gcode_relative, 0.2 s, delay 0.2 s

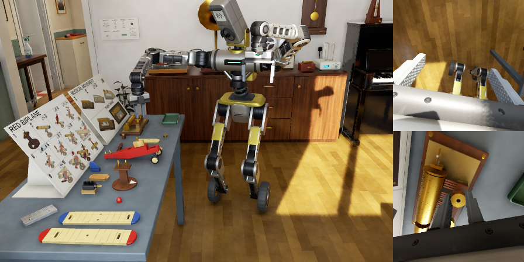R 468 -429 62, 0 0 -100, -79 62 -1, 23. L 512 214 304, 0 0 -100, 0 -100 0, 110. Base. Camera 1874 476 612, -86 -35 -37, -37 93 -3

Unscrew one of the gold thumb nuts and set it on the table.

T1 G91 G1 X0.0 Y0.0 Z0.0 A0.0 B0.0 C12.4 S11.7
